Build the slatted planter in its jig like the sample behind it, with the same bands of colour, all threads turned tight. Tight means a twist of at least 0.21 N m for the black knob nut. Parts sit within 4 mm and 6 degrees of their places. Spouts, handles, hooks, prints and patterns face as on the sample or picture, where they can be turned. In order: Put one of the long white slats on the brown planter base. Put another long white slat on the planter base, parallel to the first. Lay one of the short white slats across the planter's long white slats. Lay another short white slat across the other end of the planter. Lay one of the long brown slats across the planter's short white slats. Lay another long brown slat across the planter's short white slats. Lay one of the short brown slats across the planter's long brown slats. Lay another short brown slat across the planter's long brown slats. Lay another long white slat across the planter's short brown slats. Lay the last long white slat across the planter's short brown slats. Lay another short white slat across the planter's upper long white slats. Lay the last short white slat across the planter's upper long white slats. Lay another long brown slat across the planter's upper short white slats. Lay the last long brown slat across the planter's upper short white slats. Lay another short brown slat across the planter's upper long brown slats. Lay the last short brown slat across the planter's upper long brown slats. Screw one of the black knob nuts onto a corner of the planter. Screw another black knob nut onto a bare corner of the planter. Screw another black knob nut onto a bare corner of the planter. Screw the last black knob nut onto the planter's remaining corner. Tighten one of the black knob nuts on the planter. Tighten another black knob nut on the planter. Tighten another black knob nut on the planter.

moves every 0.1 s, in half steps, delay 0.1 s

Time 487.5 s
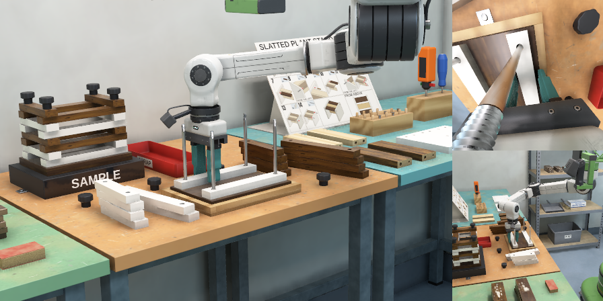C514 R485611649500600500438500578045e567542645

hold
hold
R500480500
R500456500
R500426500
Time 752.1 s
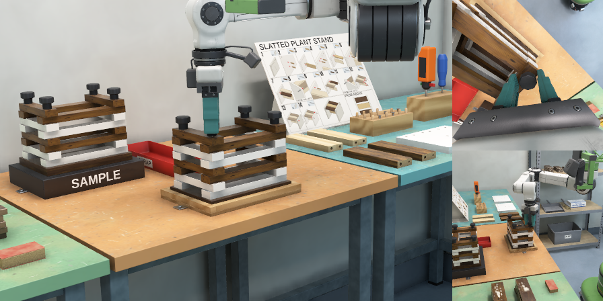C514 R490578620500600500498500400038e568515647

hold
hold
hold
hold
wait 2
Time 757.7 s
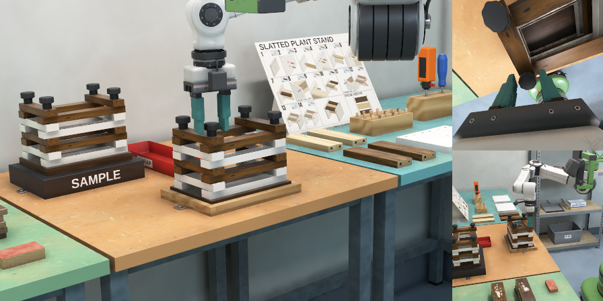C514 R490578620500600500584500554044e567503645

R501498498500388500500
R501500498500386500500
R500500500500386500500e503524503
R500500500500386500500
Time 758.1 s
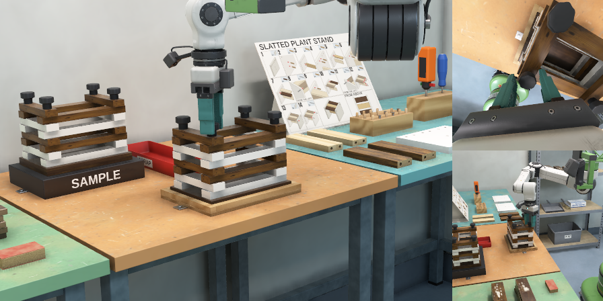C514 R490578620500600500519500598044e567506646

R500498500500388500500
R500498500500388500500
R500500500500386500500
R500500500500386500500
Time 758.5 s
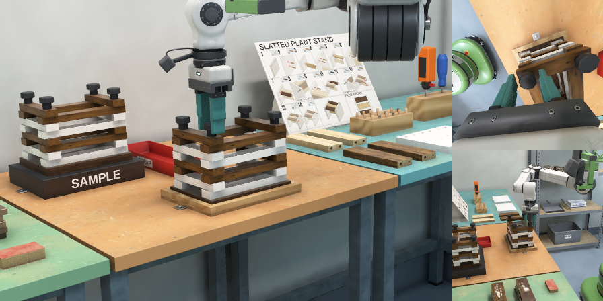C514 R490578620500600500442500581044e567510646

R500500500500386500500
R500500500500386500500
R500500500500386500500
R500498500500388500500
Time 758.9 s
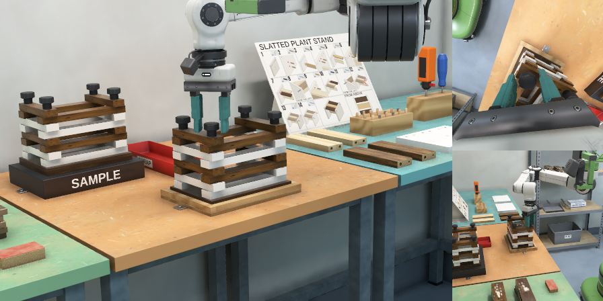C514 R490578620500600500401500513044e568512646

R500498500500388500500
R500500500500386500500
R501500498500394500500
R501500498501432498500
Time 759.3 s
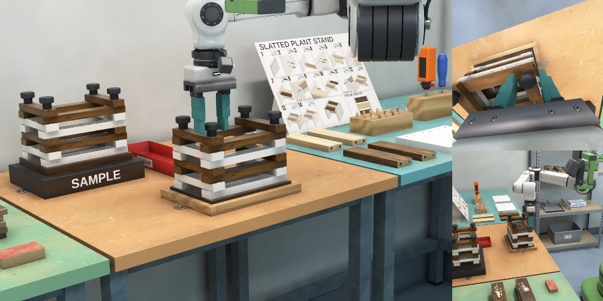C514 R490578620500600500422500437044e568514647

R500500500501472498500
hold
R502498501500500500460
R501498498500502500460
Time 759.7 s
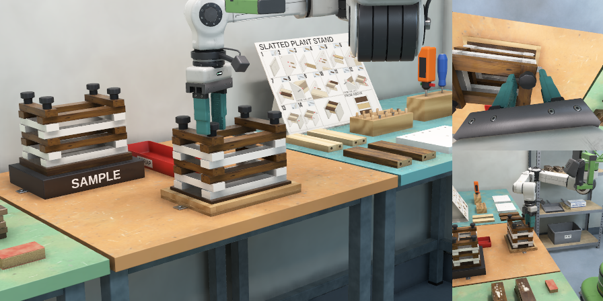C514 R490578620500600500445500417044e567514647

R501500498500502500460
R500500500
hold
R500498500500500500465
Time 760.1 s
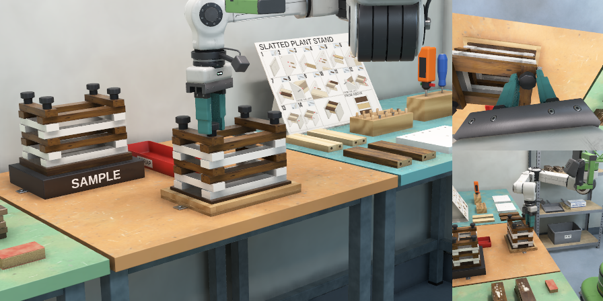C514 R490578620500600500444500417030e567514647

hold
hold
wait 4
R500498500500544500500
R500498500500590500500
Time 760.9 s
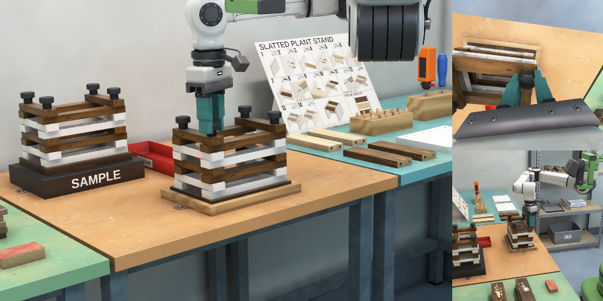C514 R490578620500600500442500419028e568514647

R500498500500612500500
R500498500500614500500
R500498500500616500500e498498499
R500498500500616500500
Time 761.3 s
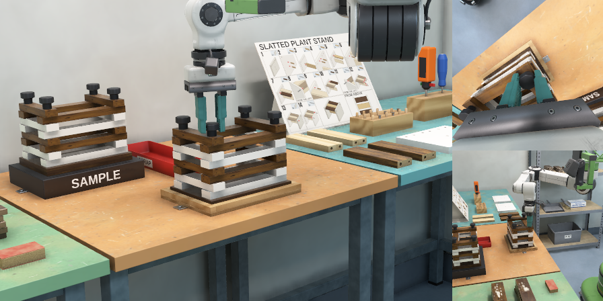C514 R490578620500600500401500483028e568512646

R500498500500614500500
R500498500500614500500
R500498500500616500500
R500498500500616500500
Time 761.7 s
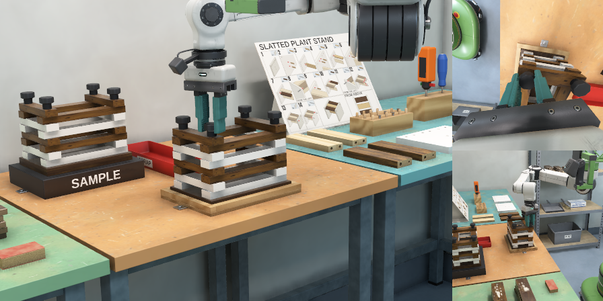C514 R490578620500600500420500560028e568511646

R500498500500616500500
R500498500500616500500
R500498500500616500500
R500498500500616500500
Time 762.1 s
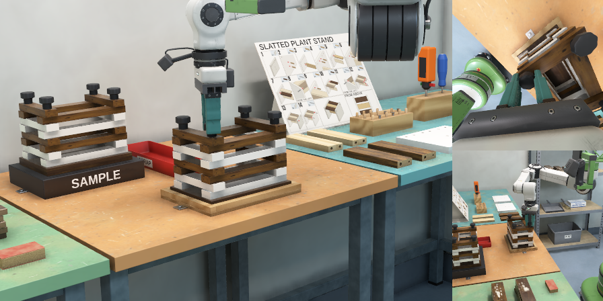C514 R490578620500600500490500599028e568508646

R500498500500616500500
R500498500500616500500
R500498500500616500500
R500498500498616499500
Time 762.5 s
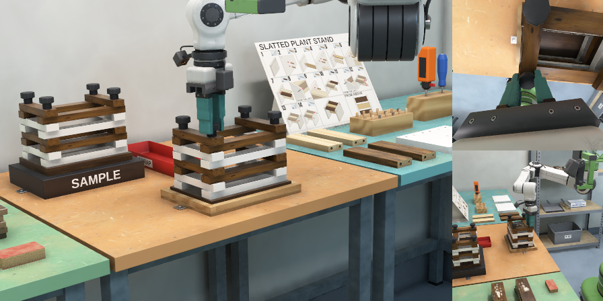C514 R490578620500600500565500576028e567505645

R500498500498618499500
R500498500500618500500
R500498500500618500500e497484497
R500498500500610500500
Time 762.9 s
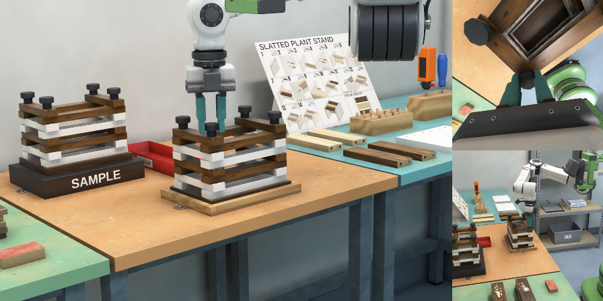C514 R490578620500600500600500505028e567501645

R500498500498574499500
hold
R502498501500510500500
hold
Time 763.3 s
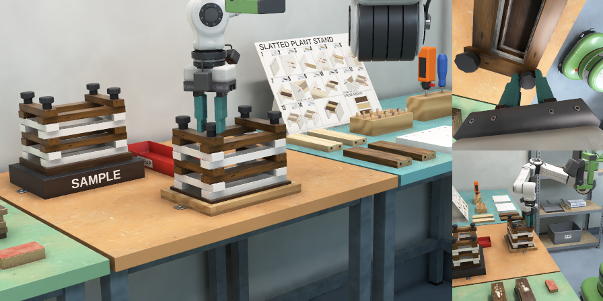C514 R490578620500600500593500464030e566499644

hold
R500498500500502500514
hold
hold
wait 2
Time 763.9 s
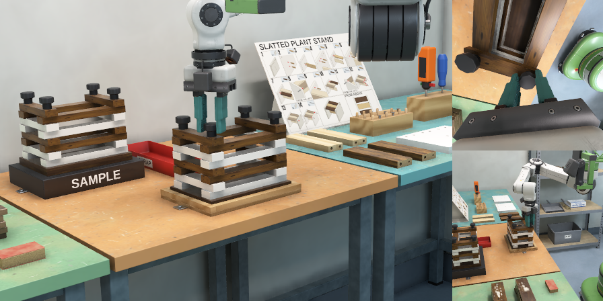C514 R490578620500600500593500464036e566499644

hold
hold
hold
R500478500
R500458500500494500500
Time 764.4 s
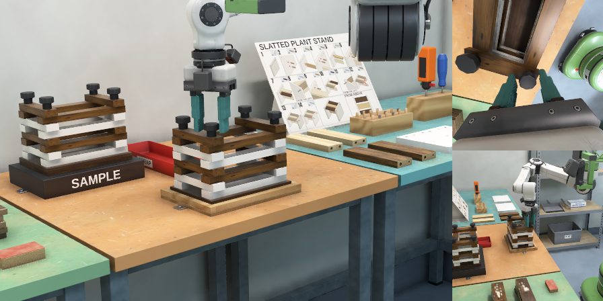C514 R490578620500600500593500463044e566499644

R497452505500464500500
R492462512500428500500
R488476516500402500500
R486488516500392500500
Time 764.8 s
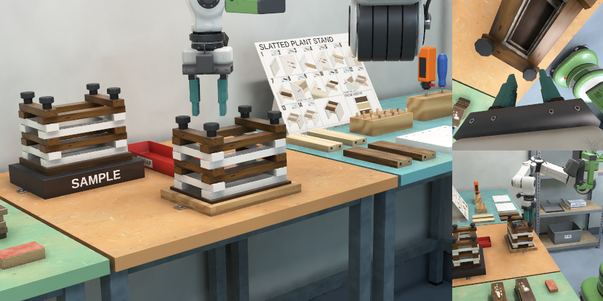C514 R489569622500600500600500497044e567496643

R485496517500388500500
R485498517502386501500
R485498517502384501500
R486498516500384500500
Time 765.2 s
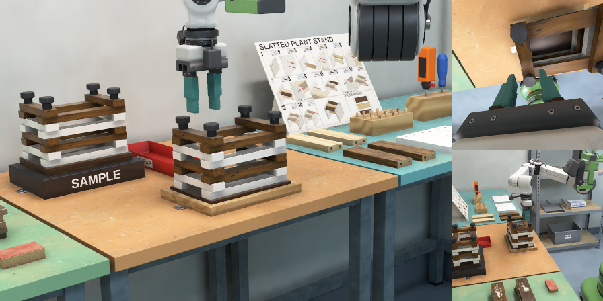C514 R486568625500600500572500570044e566501645

R485500517500386500500
R487502518500386500500
R485502517500386500500
R485502517500386500500
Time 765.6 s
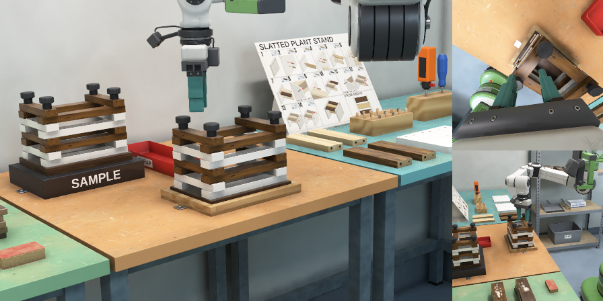C514 R483568629500600500498500600044e564506646

R485502517502386501500
R488502516500386500500
R486504516500386500500
R485504517500386500500
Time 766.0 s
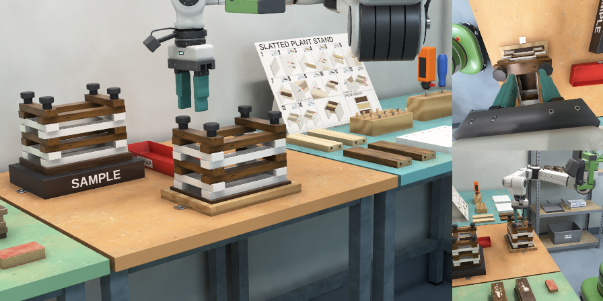C514 R480569633500600500426500567044e561509646

R485504517500386500500
R486506516500386500500
R488506516500384500500
R488508516500388500500
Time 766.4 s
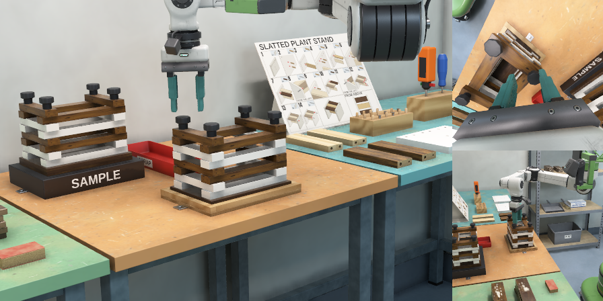C514 R477570636500600500400500492044e559512646

R486516516500404500500
R487526514500424500500
R493532510500454500500
R498532504500482500460
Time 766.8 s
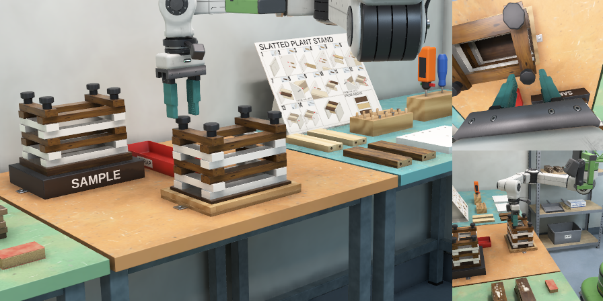C514 R474574640501600500424500435044e556516647

R500522500500498500460
R501508498502500501460
hold
R500498500500500500465
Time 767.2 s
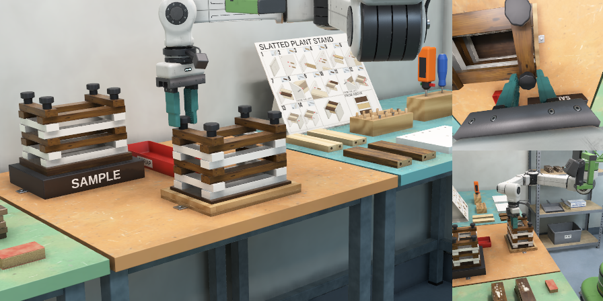C514 R474578639500600500427500432031e556518647

hold
hold
hold
R500498500499546502500
R500498500499590502500e500504500
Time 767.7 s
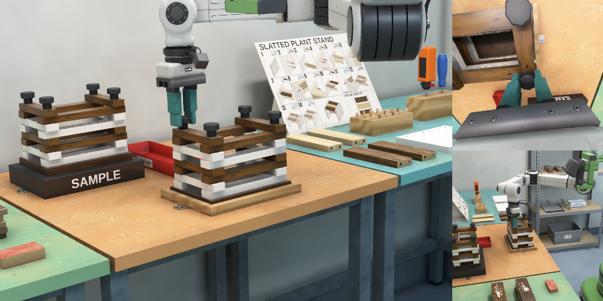C514 R474578640500600500425501434028e556518647

R500498500499612502500
R500498500499612502500
R500498500500612500500
R500498500500612500500
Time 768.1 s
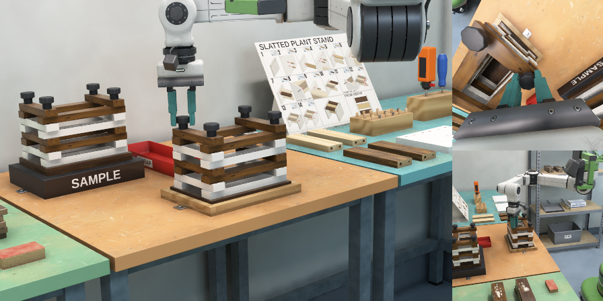C514 R474578639500600500400500506028e556518647

R500498500500614500500
R500498500502614501500e500500500
R500498500502612501500
R502498501500612500500
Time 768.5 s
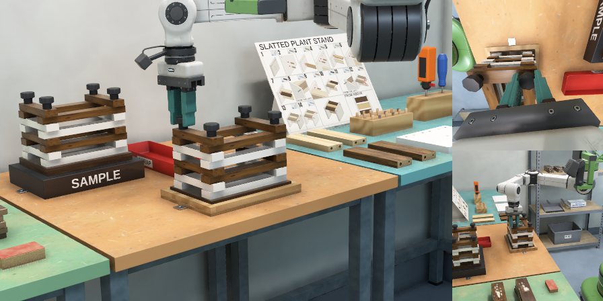C514 R474578640500600500435500576028e556517647

R502498501500614500500
R502498501500614500500
R502498501500614500500
R501498498500614500500
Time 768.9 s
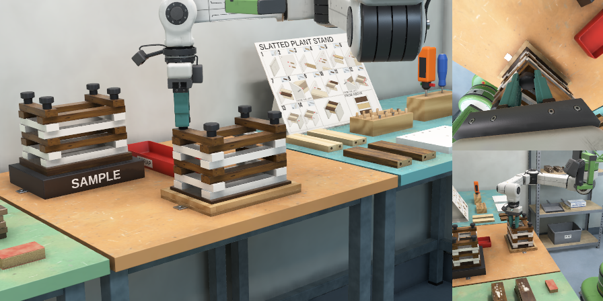C514 R474578640500600500510500600028e556517647

R501498498500614500500
R501498498500614500500e500498500
R503498499500614500500
R501498498500614500500
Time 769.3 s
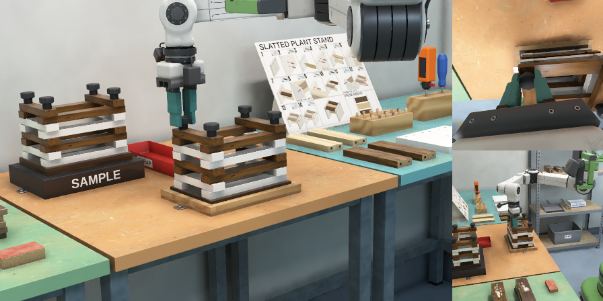C514 R474578640500600500578500562028e556516647

R501498498500614500500
R501498498500616500500
R501498498500616500500
R501498498500616500500
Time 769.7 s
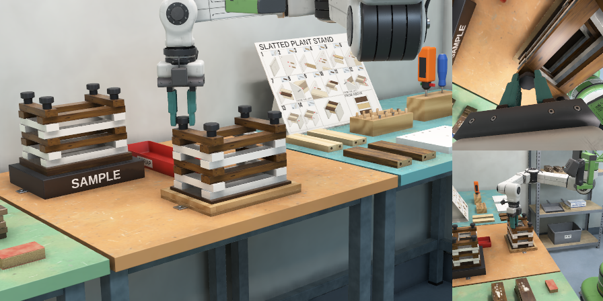C514 R474578640500600500599500487028e556514647

R501498498500616500500
R501498498500616500500e500500500
R501498498500616500500
R501498498500610500500
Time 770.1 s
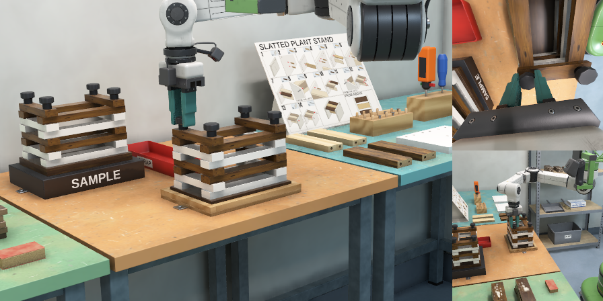C514 R474578640500600501560500420028e556513646

R500498500499574502500
hold
hold
hold
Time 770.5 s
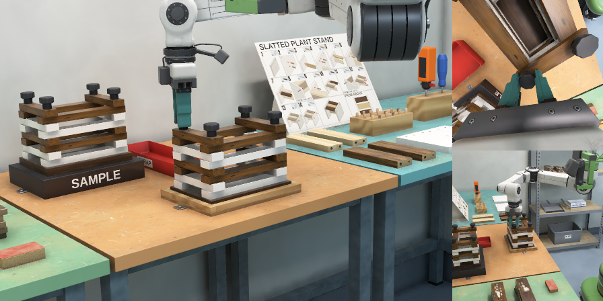C514 R474578640499600500523500403030e556512646

R503498499498504499514
hold
hold
hold
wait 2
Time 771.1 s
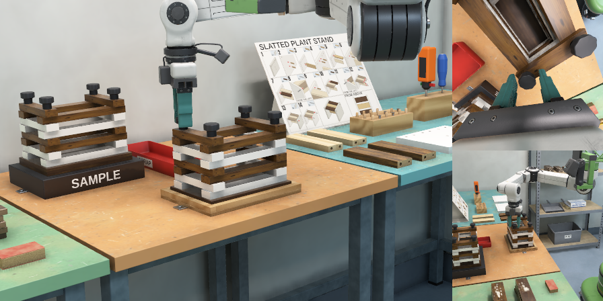C514 R474578640500600500522500402044e557512646

hold
hold
R500478500
R502458501500494500500
R516450503502464501500
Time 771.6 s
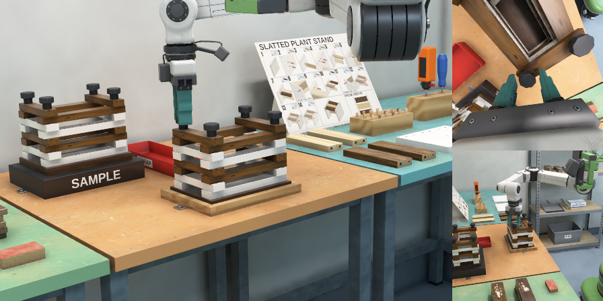C514 R474575640500600500522500402044e556512646

R531460505502432501500
R538476504501406498500
R538488504501392498500
R536496503500386500500
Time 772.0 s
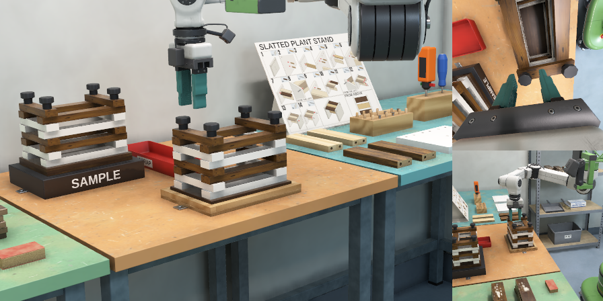C514 R480568640500600500567500426044e562508646

R537498506500386500500
R535500505500386500500
R535498505500386500500
R535498505500386500500
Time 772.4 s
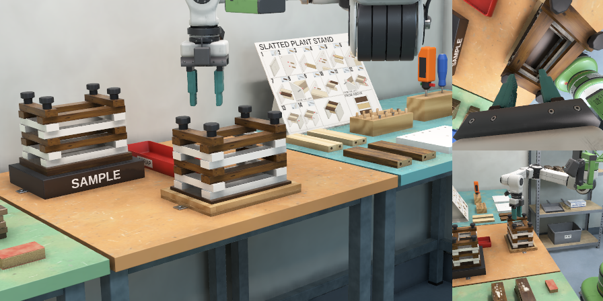C514 R488568642500600500600500499044e569509646

R537500506501386498500e536520499
R538500504501386498500e534522498
R535500505500386500500e535514496
R536502503500384500500
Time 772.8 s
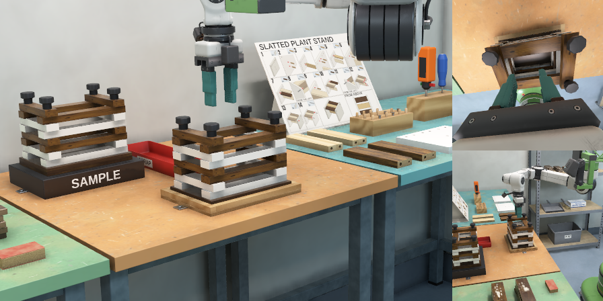C514 R495568643500600500570500572044e577513646

R535502505500384500500
R535502505500386500500
R535502505500386500500
R536502503500386500500
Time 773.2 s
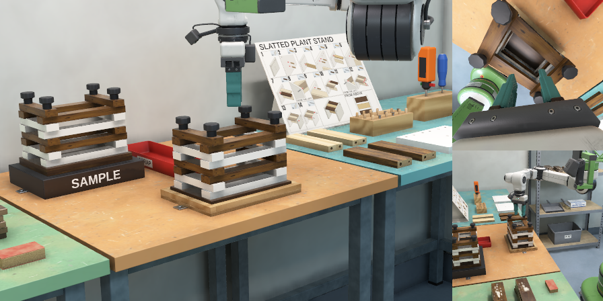C514 R503569644500600500495500600044e584515644

R537502506501386498500
R537504506501386498500
R535504505500386500500e531516490
R535504505500386500500e534518489
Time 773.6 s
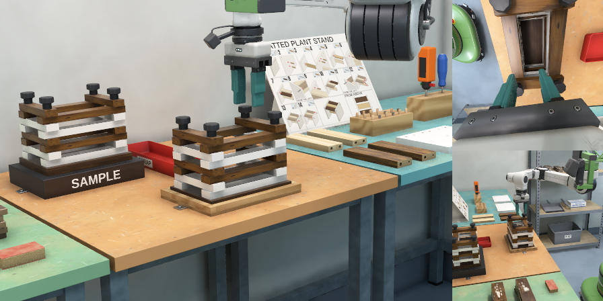C514 R510569645500600500424500565044e591517642

R535504505500384500500e532514488
R536504503500384500500e530510487
R538508504500390500500e535512486
R537516506501408498500e533516486
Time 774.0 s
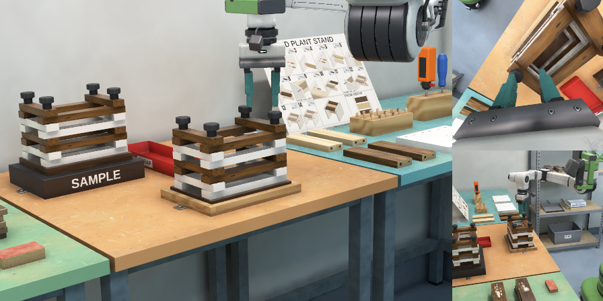C514 R517570646499600500401499488044e599520640

R533524504501432498500
R521532503500462500500
R508534502500486500460
R500522500500498500460
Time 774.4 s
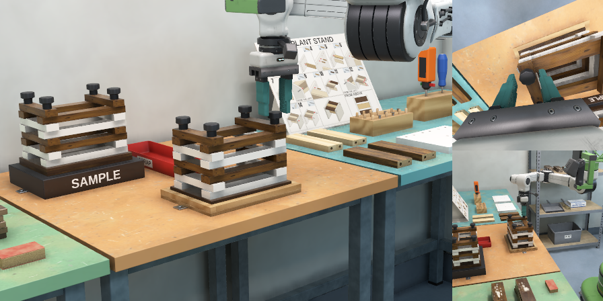C514 R523576647500600500414500449044e605524637

R498508499500500500460
R500500500
hold
R500498500500500500462
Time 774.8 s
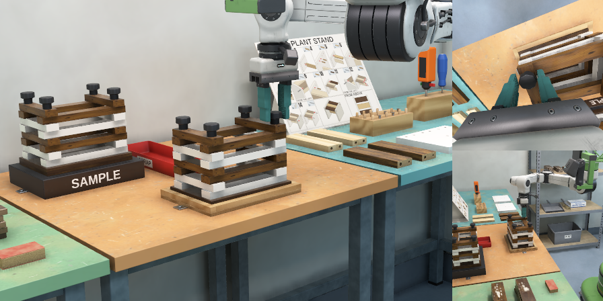C514 R523578647500600500414500449033e605525637

hold
hold
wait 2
R500498500500546500500
R500498500500592500500
